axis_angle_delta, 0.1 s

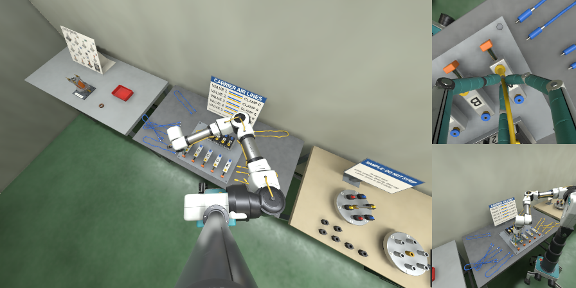R 417 212 102, 10 -1 -100, 100 0 10, 6, tips 0 -12 200, 7 4 200, -7 4 199. Base. Head -2 69. Camera 33 -4 1143, 36 -1 -93, -4 -100 0

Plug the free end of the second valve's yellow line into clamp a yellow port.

position: 0.0 0.0 0.0; gripper: 0.3; thumb: 0.0 0.3 0.0; index: -0.1 -0.1 0.0; middle: 0.1 0.0 0.0
base: 0.0 0.0 0.0
